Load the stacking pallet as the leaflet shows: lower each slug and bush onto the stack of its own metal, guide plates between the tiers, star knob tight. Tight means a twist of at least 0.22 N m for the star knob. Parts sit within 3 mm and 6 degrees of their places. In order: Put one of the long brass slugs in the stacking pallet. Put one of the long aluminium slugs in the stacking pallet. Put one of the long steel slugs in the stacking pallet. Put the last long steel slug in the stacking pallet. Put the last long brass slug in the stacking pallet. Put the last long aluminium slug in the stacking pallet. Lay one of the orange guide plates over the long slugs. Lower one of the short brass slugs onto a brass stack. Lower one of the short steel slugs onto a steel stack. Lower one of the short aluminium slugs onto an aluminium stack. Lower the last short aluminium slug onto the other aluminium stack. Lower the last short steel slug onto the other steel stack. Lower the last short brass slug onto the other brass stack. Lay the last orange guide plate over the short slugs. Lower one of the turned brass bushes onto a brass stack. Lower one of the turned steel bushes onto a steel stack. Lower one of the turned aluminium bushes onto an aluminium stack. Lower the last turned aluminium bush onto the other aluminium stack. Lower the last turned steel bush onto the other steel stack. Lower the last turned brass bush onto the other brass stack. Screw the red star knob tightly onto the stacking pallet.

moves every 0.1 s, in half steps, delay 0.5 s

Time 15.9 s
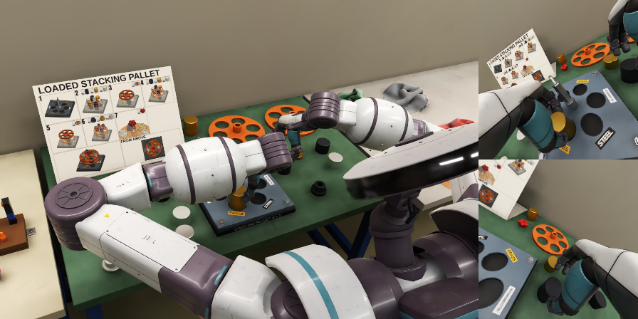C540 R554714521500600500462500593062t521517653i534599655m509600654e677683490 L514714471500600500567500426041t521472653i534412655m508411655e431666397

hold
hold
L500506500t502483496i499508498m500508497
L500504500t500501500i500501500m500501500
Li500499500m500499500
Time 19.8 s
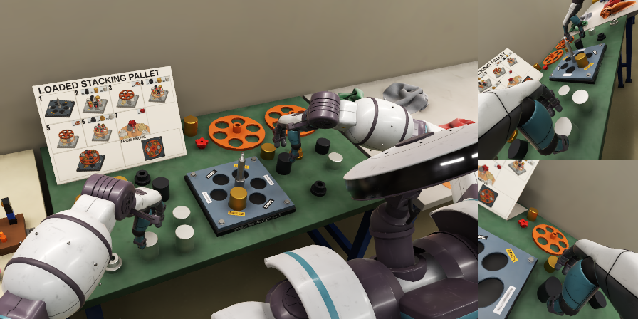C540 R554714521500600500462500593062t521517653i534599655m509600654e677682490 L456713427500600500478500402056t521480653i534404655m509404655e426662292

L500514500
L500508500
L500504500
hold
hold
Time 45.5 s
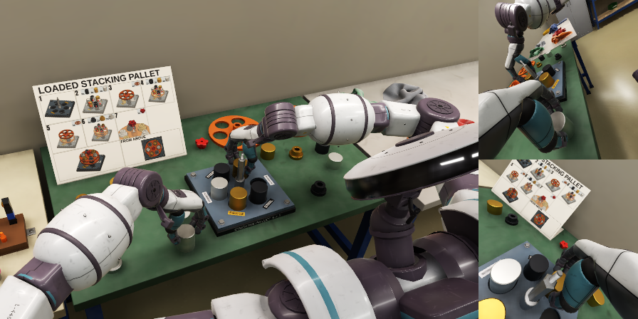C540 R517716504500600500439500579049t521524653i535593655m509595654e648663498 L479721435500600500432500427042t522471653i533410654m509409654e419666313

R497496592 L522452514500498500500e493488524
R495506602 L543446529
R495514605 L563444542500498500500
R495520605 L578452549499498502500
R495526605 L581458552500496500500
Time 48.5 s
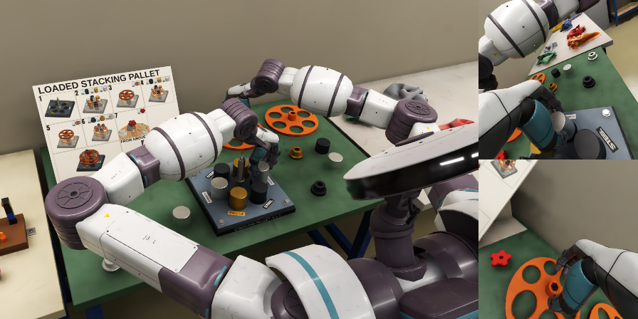C540 R514719570500600500439500579055t521520653i534595655m509595654e634666499 L531711495500600500438500421040t522471653i534412654m509410654e431667397

R502506501i500498500m500498500 L498500499
R503510499t501513498i499494499m500494498 L498502499
R503510499t500501500i500498500m500498500 L498504499
R500510500t500503500i500497500m500497500 L498506499
R500510500t501511498i500493499m500493499 L500506500
R500512500t500498500i500501500m500501500 L500506500
R502510501t500496501 L500506500
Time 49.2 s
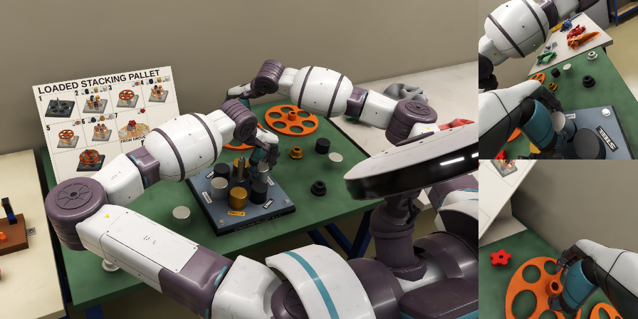C540 R514720570500600500439500579047t521525653i533592654m509592654e634667499 L530712495500600500438500421040t522471653i534412654m509410654e431667397

R500510500 L500506500
R500510500 L501506498
R501512498 L501506498e500496500
R501512498 L500506500
R500512500 L500506500
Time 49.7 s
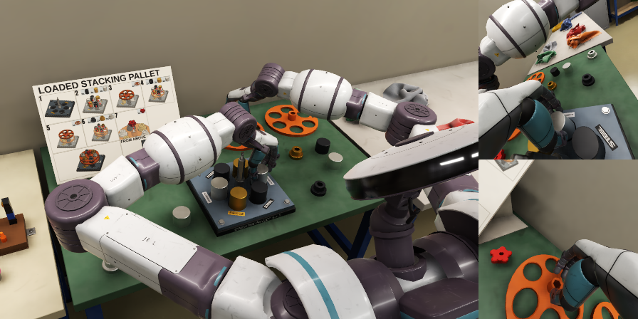C540 R514723570500600500439500579041t522528652i533590654m509590654e634668499 L530714495500600500438500421040t522471653i534412654m509410654e431669397

R500510500 L500506500
R500508500 L500504500
R500504500 L500504500
hold
hold
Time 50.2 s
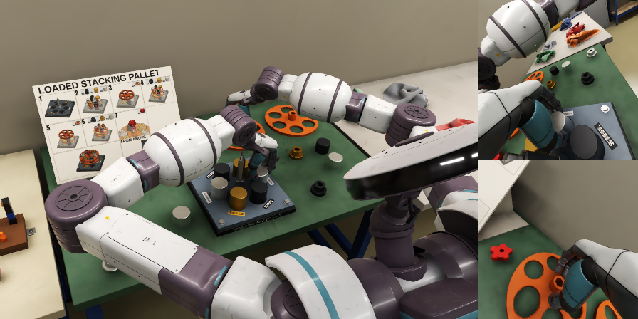C540 R514725570500600500439500579046t521525653i533591654m509591654e634670499 L530716495500600500438500421040t522471653i534412654m509410654e431669397

hold
Rt500504500i500497500m500497500 Lt501484497i498508499m500508498
Rt500508500i500494500m500494500 Lt500501500i500501500m500501500
Rt500511500i500491500m500491500 L500498500i500499500m500499500
Rt500512500i500489500m500490500
Rt500510500i500489500m500489500 L500498500t500499500i500499500m500499500
Rt500504498i500499499m500499499 L500494500t500500499i500499500m500499500
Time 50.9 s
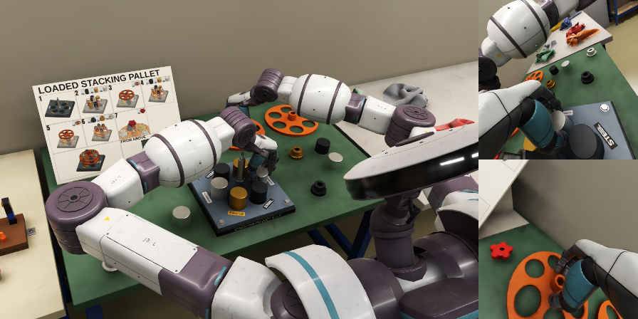C540 R514727570500600500439500579045t521526653i533591654m509591654e634670499 L530717495500600500438500421040t522471653i535411654m509410654e431669397

Rt502516494i499496497m500494496 L500486500t500504500i500495500m500495500
Rt503529489i498491496m499489494 L500476500t500507500i499493500m500494500
Rt503530489i498488496m499486494 L501454498i499495500m500496500
Rt502527491m499486495 L501434498t500503500i499499500m500499500e501464503
Rt501519494i499491498m500489496 L500412500m500502500e504454508
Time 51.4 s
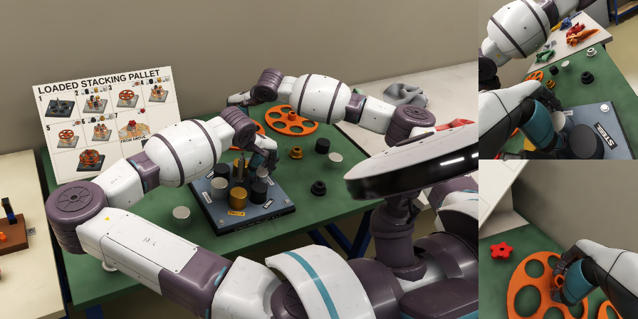C540 R514727570500600500439500579025t521535654i534579655m509581655e634670499 L530716495500600500438500421045t522474653i535409654m509408654e431669397

R500496500 L500396500t500499500e506448509
R500488500 L498392499i500501500e506448506
R500476500 L493396500500498500500e507448504
R499454497t502521493m499488496 L478414497500496500500
R501434491t501519494m499489496 L463436494500492500500
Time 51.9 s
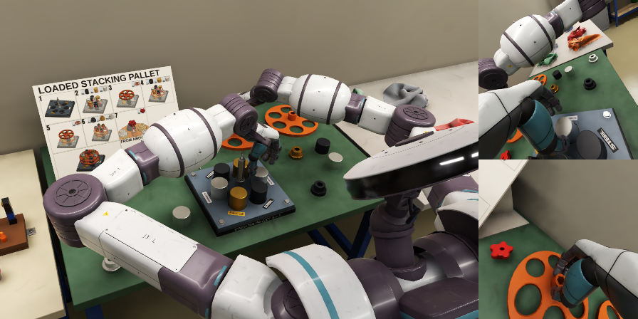C540 R514727570500600500439500579022t522538652i533580653m509582654e634670499 L530702495500600500438500421056t521480653i534404654m509403654e431662397

R501416477t502523493i499490497m499487496 L441468492500488500500
R500408457t502526491i498488496m500486494 L423498492499486502500
R501412438t502529490i498486496m500484494 L409522492498484499500e471510440
R503420427 L400536491500482500500
R504430418t502530489i498485496m499483494 L397540489500480500500
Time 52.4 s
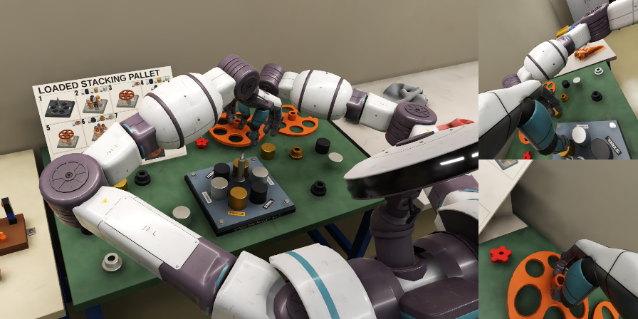C540 R515719569500600500439500579023t522538652i533580654m508582654e635667499 L526677495500600501441501419054t521479653i534405654m509405654e431651396

R501438412 L398544490499480502500
R503442408e518460495 L398542490499480502500e477516437
R503444406 L398542490500480500500e479516433
R504446404 L398540490502480501500e483518438
R502450403 L397542489501480503500e488518446
